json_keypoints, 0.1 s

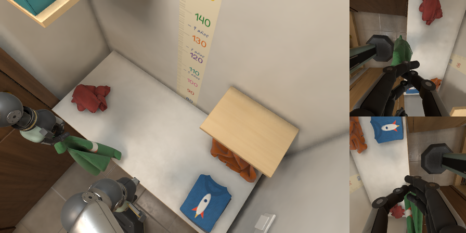R 430 -86 417, 9 1 -100, -100 -1 -9, 0, tips 0 -6 144, 23 2 146, 0 8 148, -23 3 146. L 431 198 489, 8 0 -100, 100 -1 8, 0, tips 0 -7 141, 23 14 139, 0 -19 152, -23 13 139. Base. Camera 495 -212 1176, 28 21 -94, 62 -79 1
{"right": {"points": [419.8, -87.1, 536.5, 440.0, -86.2, 417.8, 420.0, -86.3, 416.1], "thumb": [0.0, -6.2, 143.6], "index": [23.0, 2.5, 146.3], "middle": [0.0, 7.9, 147.7], "ring": [-23.0, 2.9, 146.2]}, "left": {"points": [420.7, 198.0, 608.1, 440.7, 198.1, 489.3, 420.8, 198.2, 487.7], "thumb": [0.0, -7.5, 140.8], "index": [23.0, 14.0, 139.3], "middle": [0.0, -18.9, 152.0], "ring": [-23.0, 13.0, 139.2]}, "base": [0.0, 0.0, 0.000]}

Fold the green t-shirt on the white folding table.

{"right": {"points": [419.9, -87.1, 536.6, 439.9, -86.2, 417.8, 419.9, -86.3, 416.2], "thumb": [0.0, -4.8, 142.9], "index": [23.0, 2.3, 146.3], "middle": [0.0, 3.2, 146.1], "ring": [-23.0, 2.8, 146.3]}, "left": {"points": [420.9, 198.0, 608.3, 440.6, 198.1, 489.5, 420.7, 198.3, 487.9], "thumb": [0.0, -24.6, 126.9], "index": [23.0, 13.7, 139.3], "middle": [0.0, 16.8, 136.5], "ring": [-23.0, 12.3, 139.1]}, "base": [0.1, 0.1, 0.000]}
